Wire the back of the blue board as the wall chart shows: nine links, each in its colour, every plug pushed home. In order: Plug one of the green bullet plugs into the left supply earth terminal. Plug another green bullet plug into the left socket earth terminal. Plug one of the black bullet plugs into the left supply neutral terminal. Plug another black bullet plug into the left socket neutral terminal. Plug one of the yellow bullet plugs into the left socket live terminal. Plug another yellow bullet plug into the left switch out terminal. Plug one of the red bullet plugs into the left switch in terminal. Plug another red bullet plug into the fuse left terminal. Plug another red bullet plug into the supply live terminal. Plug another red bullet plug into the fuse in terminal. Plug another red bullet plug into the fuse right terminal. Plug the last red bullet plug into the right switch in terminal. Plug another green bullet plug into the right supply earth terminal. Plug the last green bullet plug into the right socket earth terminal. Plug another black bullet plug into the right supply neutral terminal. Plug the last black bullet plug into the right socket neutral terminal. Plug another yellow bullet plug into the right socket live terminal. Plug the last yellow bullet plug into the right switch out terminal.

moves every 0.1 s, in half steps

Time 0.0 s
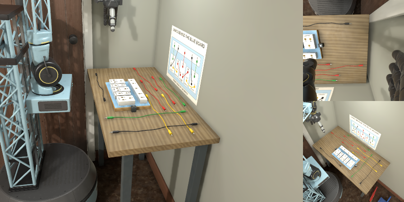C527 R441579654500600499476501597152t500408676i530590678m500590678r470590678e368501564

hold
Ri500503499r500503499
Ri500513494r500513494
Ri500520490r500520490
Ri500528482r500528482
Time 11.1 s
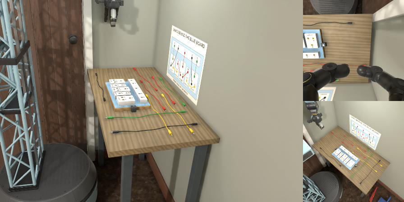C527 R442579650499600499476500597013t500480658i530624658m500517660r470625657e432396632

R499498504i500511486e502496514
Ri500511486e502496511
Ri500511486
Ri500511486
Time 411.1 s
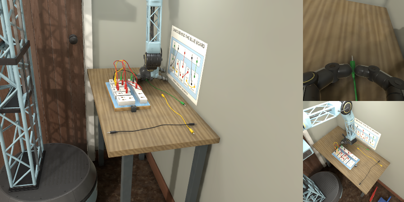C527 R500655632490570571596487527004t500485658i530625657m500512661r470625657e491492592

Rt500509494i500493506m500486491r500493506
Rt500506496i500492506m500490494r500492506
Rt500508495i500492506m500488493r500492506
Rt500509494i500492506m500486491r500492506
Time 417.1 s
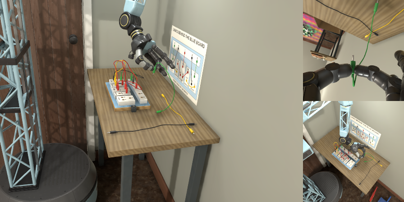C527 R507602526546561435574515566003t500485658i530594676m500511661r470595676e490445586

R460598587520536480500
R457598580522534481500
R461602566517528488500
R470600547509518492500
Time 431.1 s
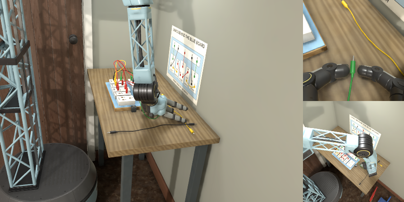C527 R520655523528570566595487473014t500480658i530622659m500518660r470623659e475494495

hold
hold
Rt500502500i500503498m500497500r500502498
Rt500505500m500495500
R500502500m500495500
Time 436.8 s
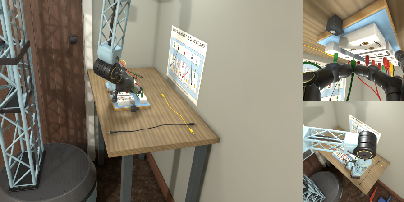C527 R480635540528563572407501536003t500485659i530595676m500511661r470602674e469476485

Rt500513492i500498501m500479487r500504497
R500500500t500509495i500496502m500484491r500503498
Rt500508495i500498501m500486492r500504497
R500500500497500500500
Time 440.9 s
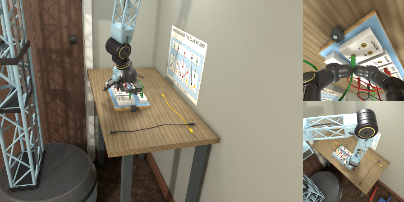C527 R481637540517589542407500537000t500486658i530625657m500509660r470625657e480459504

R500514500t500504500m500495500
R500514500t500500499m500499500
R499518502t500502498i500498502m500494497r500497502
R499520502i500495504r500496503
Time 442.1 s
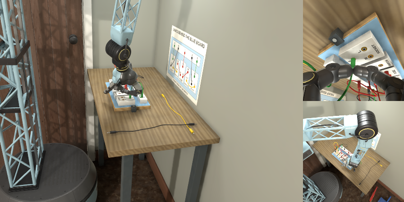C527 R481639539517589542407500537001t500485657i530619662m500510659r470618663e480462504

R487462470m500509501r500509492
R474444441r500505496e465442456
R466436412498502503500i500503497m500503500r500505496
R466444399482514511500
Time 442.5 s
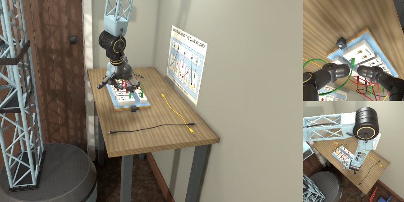C527 R475627524517591539408500539014t500481658i530623658m500518660r470624658e474450497

R475460404464524521500i500501499
R487482428457530528500i500503497e530450580
R495500446456532532500i500504496e544476601
R497508450456532535500e549496607
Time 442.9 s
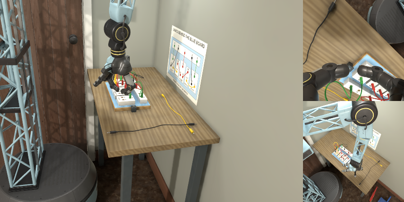C527 R472624510505599512418497556014t500480658i530622659m500518660r470623658e478440509

R500512443456534539500
R502516437454536541500i500504496e535532564
R502522431459536542500e530554540
R502526434468534543500e526572519
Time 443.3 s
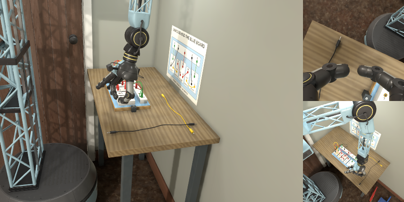C527 R471627495476596484436497577014t500480658i530622660m500518660r470623658e484445519

R501528436475532544500e525590514
R499534442482530544500e523606512
R500542450489528542500e514620495
R502552457492524537500e503630480
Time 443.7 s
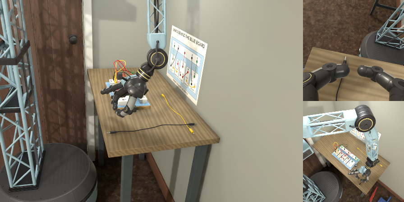C527 R470634482444581482457490590014t500480658i530622660m500518660r470623658e488466519

R500568463496518529500
R497576470499514522500e476630455
R498566483499506512500e476596462
R498546493e488560483
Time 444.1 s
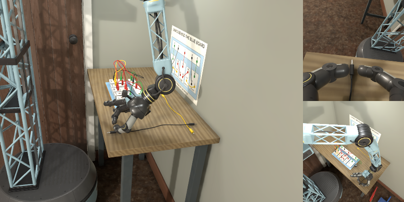C527 R470649475429570487468485594014t500480658i530622660m500518660r470623658e484491511

R500524500498500499500e498524503
Re500506503
hold
R498498499
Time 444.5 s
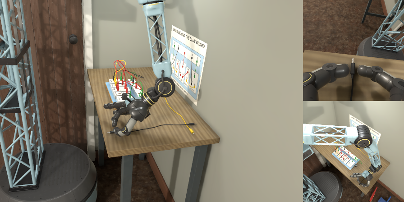C527 R470651476430570487469486594014t500480658i530622660m500518660r470623658e483495511

R499500502
R499504502
R499508502
R499510502
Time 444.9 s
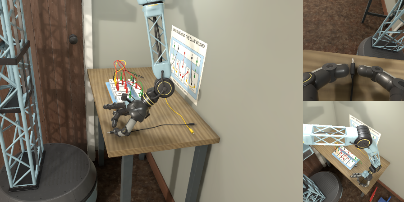C527 R470652476430570487468486594014t500480658i530622660m500518660r470623658e483495511

R499510502
R499510502
R499512502
R499512502
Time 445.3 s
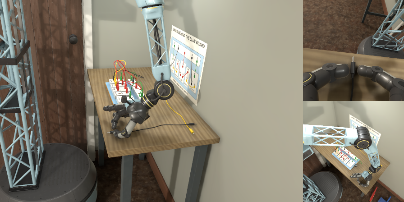C527 R469654476430570487469486594014t500480658i530622660m500518660r470623658e483498511

R500510500
R500508500
R500500500
hold
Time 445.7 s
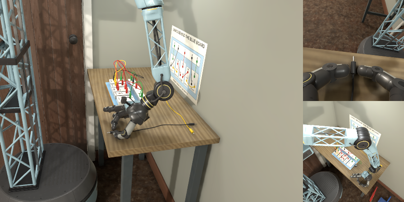C527 R469655476430570487469486594014t500481657i530622660m500518660r470623658e483499511

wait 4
Ri500503497
Rt500504500m500496500
Rm500495500
Rt500504500
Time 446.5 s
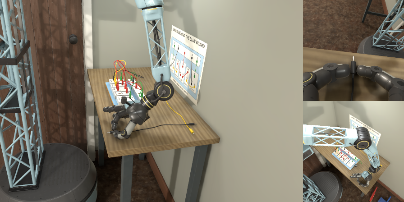C527 R470655476430570487468486594009t500483658i530621660m500515660r470623658e483499511

Rt500504500m500495500
Rm500495500
Rt500503500m500495500
Rt500502498i500503497m500494496r500501499
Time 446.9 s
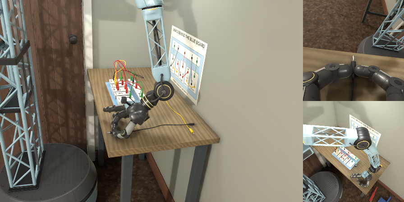C527 R470655476430570487468486594004t500485658i530621660m500512661r470623658e483499511

Rt500508495i500499500m500486491r500497502
Rt500513491i500496503m500478484r500494505
Rt500514491i500494505m500477484r500491507
Rt500515490i500495504m500476483r500492506
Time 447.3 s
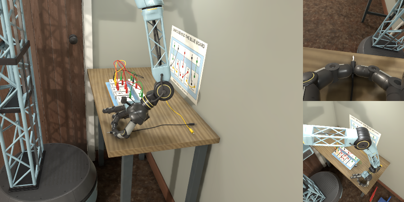C527 R470655476430570487468486594003t500485658i530615665m500511660r470619662e482499511

Ri500496503r500492506
Rr500493505
R500504500497500500500i500497502
R500500500
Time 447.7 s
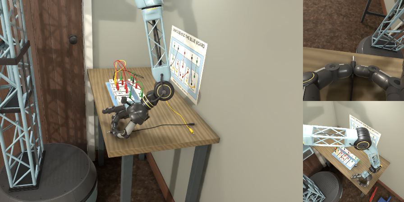C527 R470655476430570488469484594003t500485658i530610669m500511660r470614666e482499510

R501494498
R501486498
R504476501t500516490i500498501r500498501
R512468504
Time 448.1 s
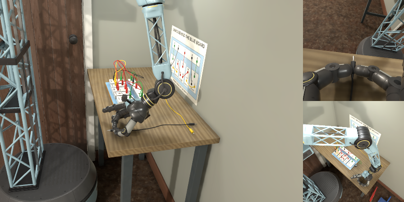C527 R470652476430570488469485594003t500485658i530608670m500511660r470606671e483495510

R515464506
R512472504i500497502r500504497
R503488502
hold
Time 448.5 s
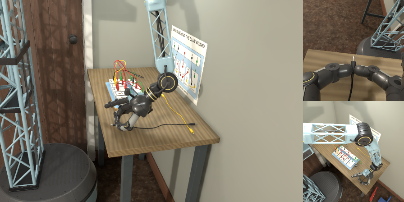C527 R472646477430570487468486594003t500485658i530605672m500511660r470602674e484490511

hold
hold
hold
hold
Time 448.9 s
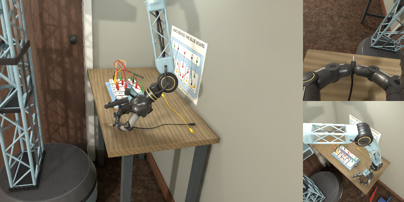C527 R472646477430570487469486594003t500485658i530604673m500511660r470602674e484490511

R512476504500506493500
R527448508504510485500
R538424509505514476500
R539414512506518472500
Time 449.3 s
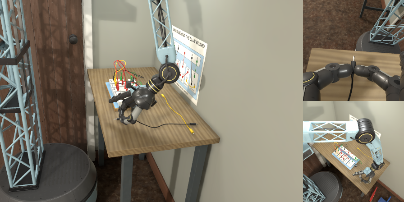C527 R477637479436577492473487595003t500485658i530604673m500511660r470601674e484477508

R543408512507522470500
R544406515506524469500
R544406515505526466500
R545408516503528462500
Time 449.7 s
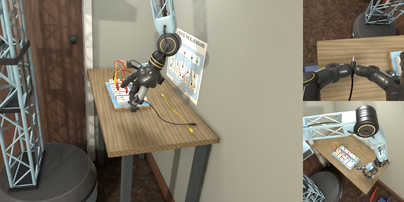C527 R488618482456590504487489598003t500485658i530604673m500511660r470601674e476449501

R547410518503530460500
R546410519501530456500
R549408524499534452500
R554404531495538446500
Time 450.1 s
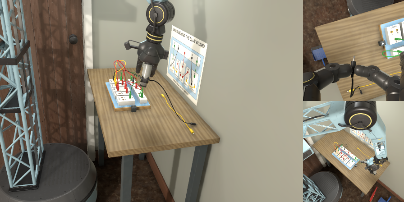C527 R499599487489599510506491599003t500485658i530604673m500511660r470601674e463423496

R562400537491540446500
R568396543486540445500
R568398546484538451500
R563404550482534457500
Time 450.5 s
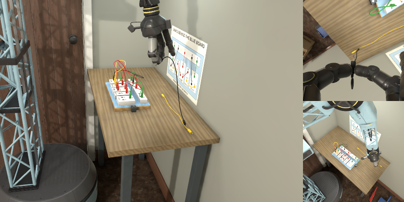C527 R514577495528596497532493595003t500485659i530604673m500511660r470601674e453402505

R551418548482532464500e507442600
R525446546482532474500e515462594
R503468540483534482500e523480592
R496480539484534485500e527490588
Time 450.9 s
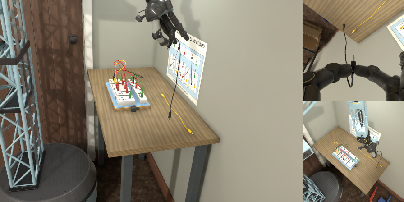C527 R520564504544587477553496585003t500485659i530604673m500511660r470601674e456392525

R498498536482536487500t500516489i500501499m500476485e538512576
R500526530481542488500e558540566
R502544527480544490500e572562574
R506562525480542493500i500498501e580582577
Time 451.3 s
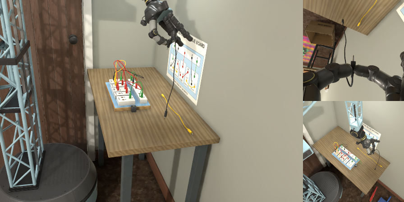C527 R520565509542580457573498569003t500485659i530604672m500511661r470601674e466399539

R509580522482538494500
R510592520482536494500i500496502
R499600534484534495500
R484606555487532498500e564624565
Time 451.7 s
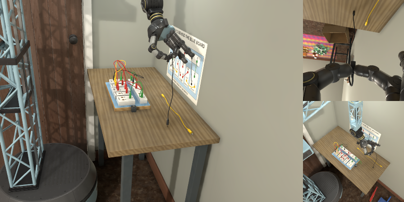C527 R521585514529571435590502543003t500485659i530601674m500511661r470601674e483421554

R465602574488526499500i500497501m500476484e552618564
R450594587492520501500e538606569
R440584593494518501500e527596570
R435580596494516501500i500497501e520590567
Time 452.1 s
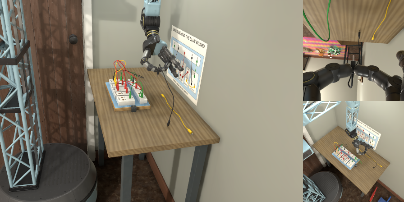C527 R511605532517566427596504527003t500485659i530598675m500511661r470601674e491444568

R432578594497512500500e514590565
R432580591499508502500e509590562
R440584580499506502500
R450592567500506500500
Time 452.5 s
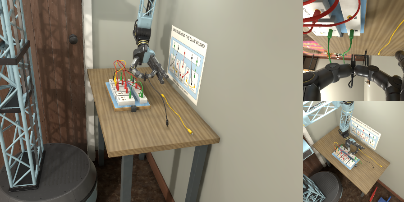C527 R498620549512564424598505520003t500485659i530595676m500511661r470601674e493464582

R468584543
R487564518
R496538502502500501500
R498516499t500517489i500499500m500474482
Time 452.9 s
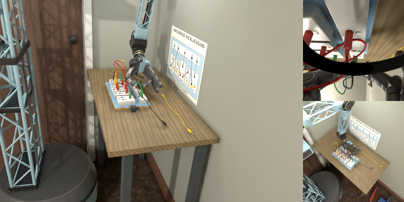C527 R493636556510564424598505517003t500485659i530595676m500511661r470601674e493478587

hold
hold
hold
hold
